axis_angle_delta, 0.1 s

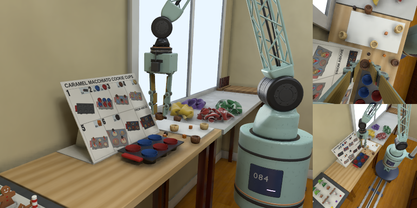R 243 -436 127, -3 -1 -100, -10 100 -1, 38. Base. Camera 1216 133 397, -84 -50 -21, -52 85 2

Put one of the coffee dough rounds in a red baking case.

position: 6.2 0.9 -0.1; rotation: 0.41 -0.91 0.05 2.1; gripper: 3.3
base: 0.0 0.0 0.0
